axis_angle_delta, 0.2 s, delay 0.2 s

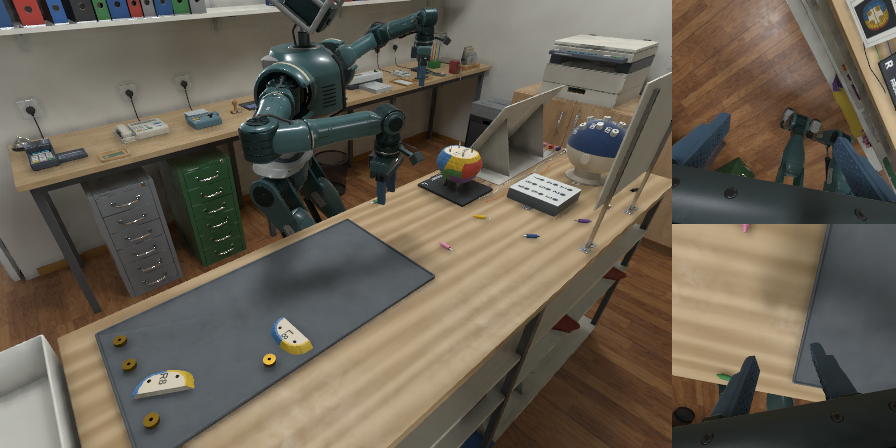R 378 -334 140, 2 8 -100, -20 -98 -8, 56. L 368 331 284, 0 0 -100, 19 -98 0, 110. Base. Camera 530 -1223 642, -26 79 -56, 95 31 -2

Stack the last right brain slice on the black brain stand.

right position: -5.0 -11.1 -1.8; rotation: -0.15 0.03 0.99 9.7
left position: 0.0 0.0 0.0; rotation: 0.97 -0.24 -0.01 0.1
base: 0.0 0.0 0.0
